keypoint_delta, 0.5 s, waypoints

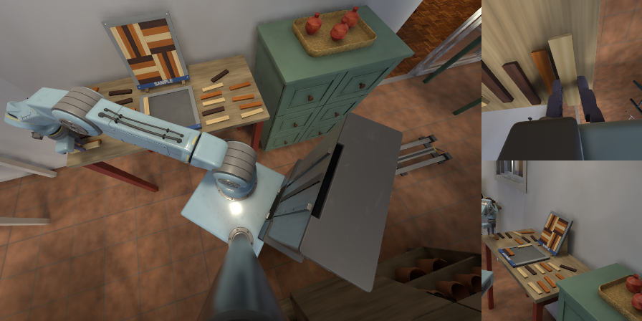R -701 632 328, 0 100 -1, 32 -1 -95, 22. Camera 685, 0 93 37, 100 0 0

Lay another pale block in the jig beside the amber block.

R660469596513501458498497499
